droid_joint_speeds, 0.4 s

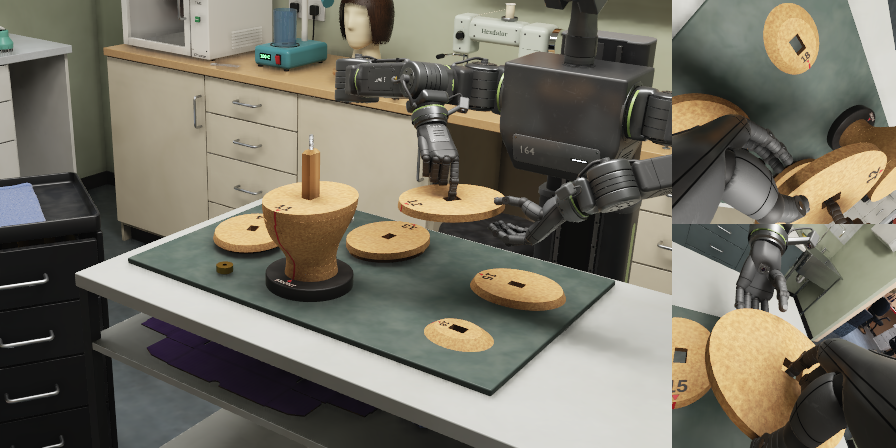R joints 97 34 -81 98 88 -65 16, 541 -30 1052, 0 0 -100, 64 77 0, 42, tips 13 3 105, 13 77 106, 5 38 53, -9 35 47, -18 35 43. L joints 98 48 -102 85 -32 54 -76, 569 93 1044, 0 -100 5, -8 5 100, 32, tips 13 -17 105, 18 -61 105, 4 -61 105, -11 -60 103, -23 -65 92. Torso joints 673. Base. Camera 1923 733 1591, -76 -54 -36, -59 81 2

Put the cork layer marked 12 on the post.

[0.00, 0.00, 0.00, 0.00, 0.00, 0.00, 0.00, 0.67, 0.000, 0.000, 0.000, 0.000, 0.000, 0.000, 0.000, 0.000, 0.000, 0.000, 0.000, 0.000, 0.000, 0.000, 0.000, 0.01, -0.05, -0.01, 0.00, 0.00, -0.04, 0.03, 0.78, 0.000, -0.012, 0.000, 0.000, 0.014, 0.000, 0.000, 0.014, 0.000, 0.000, 0.017, 0.000, 0.000, 0.014, 0.000, 0.000, 0.000, 0.000, 0.000]
